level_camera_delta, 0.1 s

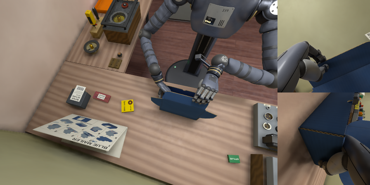R 58 895 310, -30 64 -71, 94 5 -35, 4, tips 14 38 123, 20 56 125, 3 57 124, -12 56 121, -28 56 110. L 198 650 231, -49 63 -59, 21 75 62, 0, tips 17 -45 120, 20 -57 125, 5 -56 124, -13 -54 122, -28 -58 110. Base. Camera 929, -10 91 39, 99 11 0

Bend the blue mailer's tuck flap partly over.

R500513500501500500496t505528486i500484493m501494497r501496498l500499500 L492518481492499501500t503472483i500526487m500508495r501506497l501504499 B500500500
